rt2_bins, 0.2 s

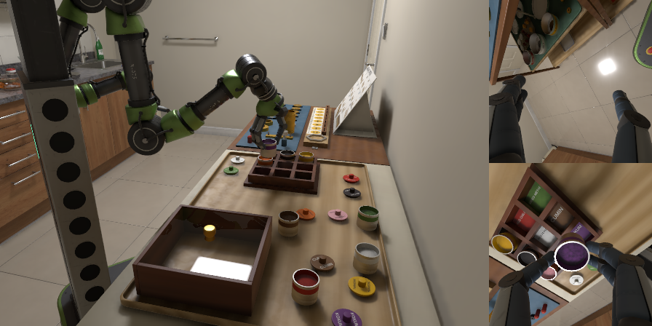R 426 -370 141, 1 0 -100, -100 3 -1, 41, tips 0 -29 145, 12 30 146, -12 30 146. L 307 218 56, 57 0 -82, -82 0 -57, 126, tips 0 75 145, 12 -74 147, -12 -74 147. Base. Camera -215 -1165 510, 52 76 -40, 82 -57 1

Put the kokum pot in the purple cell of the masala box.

0 122 130 118 128 128 127 201 128 128 128 128 128 128 128 128 128 128 128 128 128 128 128 0 128 128 128 128 128 128 128 128 128 128 128 128
